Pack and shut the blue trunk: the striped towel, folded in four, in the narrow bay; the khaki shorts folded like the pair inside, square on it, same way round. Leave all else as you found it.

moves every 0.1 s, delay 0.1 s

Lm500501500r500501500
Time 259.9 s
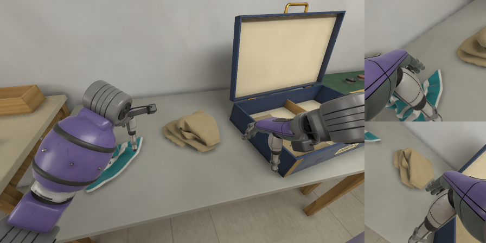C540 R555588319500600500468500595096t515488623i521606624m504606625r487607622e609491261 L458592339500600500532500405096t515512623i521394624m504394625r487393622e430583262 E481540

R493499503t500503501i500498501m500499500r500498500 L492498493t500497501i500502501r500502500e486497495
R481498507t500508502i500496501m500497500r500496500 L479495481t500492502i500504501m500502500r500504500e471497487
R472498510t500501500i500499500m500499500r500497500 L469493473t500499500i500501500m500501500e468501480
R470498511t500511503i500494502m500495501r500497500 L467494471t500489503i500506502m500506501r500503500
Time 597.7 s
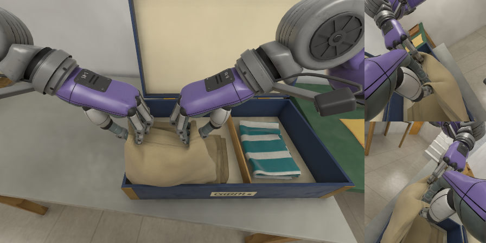C548 R505562293486599500401486500003t516542623i522559625m504560624r487555622e606532276 L476562293514599500401514501001t516459623i521443625m504443625r487448621e382527259 E500548

L500500500
hold
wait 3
R505500505 L504500505500499501500
R509500510500500501500 L508500510e508494513
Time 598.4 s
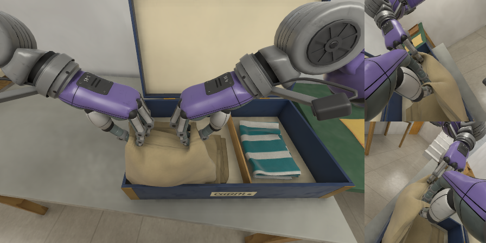C548 R505563293486599500401486499003t516542623i522559625m504560624r487555622e606532275 L476562293514599500401514500001t516459623i522443625m504443625r487448621e382527261 E500548

R511500512 L511500512500500502500
R511499511500500502500 L511499512
R510499511 L510499512501500501500
R509501512499500501500 L509501511501500502500
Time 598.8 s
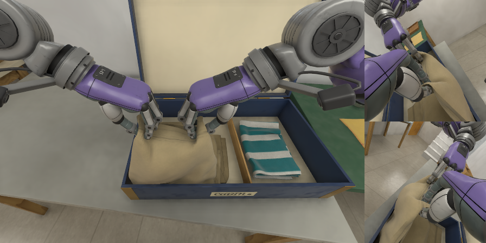C548 R509562297484599500401484500003t516542623i522559625m504560624r487555622e608533273 L480562297512599499401512500001t516459623i521443625m504443625r487448621e386525266 E500548

R507503513499500502500 L506504512500500502500
R504506513 L504506513
R503508513500500501500 L503508513500500502500
R502508513500500502500 L502508513
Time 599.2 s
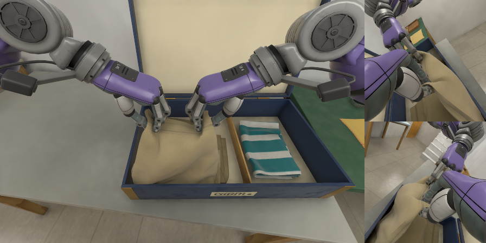C548 R512564304481598499402481500003t516542623i522559625m504560624r487555622e608536272 L483564304509600500400509500001t516459623i521443625m504443625r487448621e390525272 E500548

R503508513 L502508514500500502500
R503507514501500502500 L502508514501500502500
R503508514 L502508514501500502500
R502508513500501502500e499502501 L503507513500499502500
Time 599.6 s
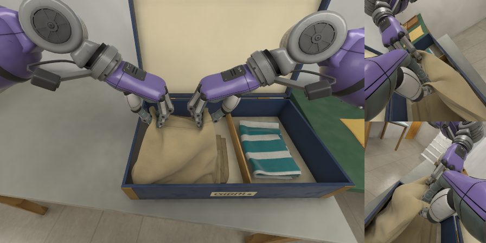C548 R513567309479598500402479500003t516542623i522559625m504560624r487555622e608538272 L484567309506600500400506500001t516459623i521443625m504443625r487448621e393526275 E500548

R502508513 L503507513500499502500
R503507513500500502500 L502508513
R501509514 L500509514500500502500e507500507
R500511514500500502500 L499510514500500502500e506499506
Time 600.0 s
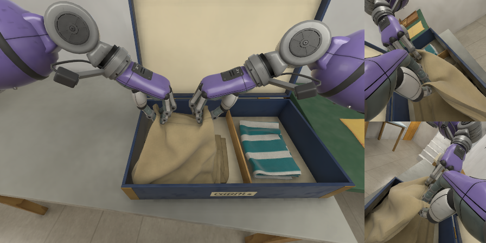C548 R514571315476597500403476500003t516542623i522559625m504560624r487555622e607540273 L485571315504600500400504500001t516459623i521443625m504443625r487448621e396527279 E500548

R499511513 L499511513501500502500
R499511513500500502500 L499512513501500502500
R499511513 L499512513500500502500
R499511513500500502500 L499511513500500502500
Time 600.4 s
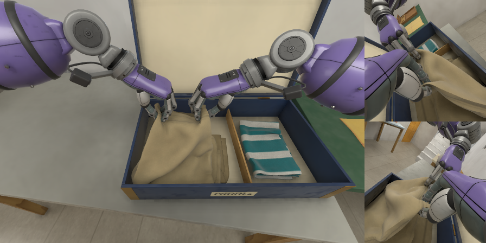C548 R514575321473596500404473500003t516542623i522559625m504560624r487555622e604543275 L484575321501600500400501500001t516459623i521443625m504443625r487448621e399527282 E500548

R499511513501500502500 L499511513500500502500
R499511513501500502500 L499511513500500502500
R499512513500500502500 L499511513501500502500
R499511513500500502500 L499511514501500502500
